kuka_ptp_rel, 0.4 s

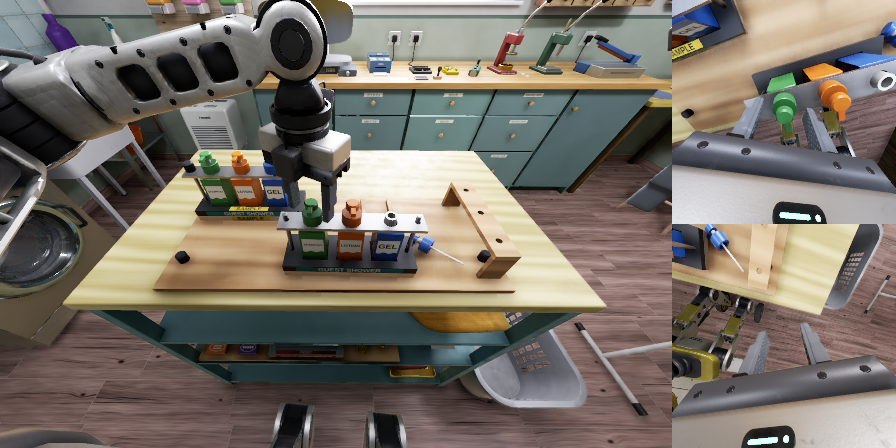R joints 116 73 -86 109 -71 114 10, 353 -342 239, -1 1 -100, 52 -85 -2, 44. L joints 96 28 -80 107 99 -101 -126, 388 69 157, 0 0 -100, -43 -90 0, 56. Torso joints 382. Base. Head 5 46. Camera 120 6 396, 69 6 -72, 8 -100 0

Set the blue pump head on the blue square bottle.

R: PTP_REL {A1 -6.97, A2 -7.91, A3 -2.82, A4 -1.72, A5 1.33, A6 -8.72, A7 -2.50}
R: GRIP(43.7)
L: PTP_REL {A1 11.16, A2 9.54, A3 -3.83, A4 2.19, A5 9.48, A6 -0.43, A7 4.87}
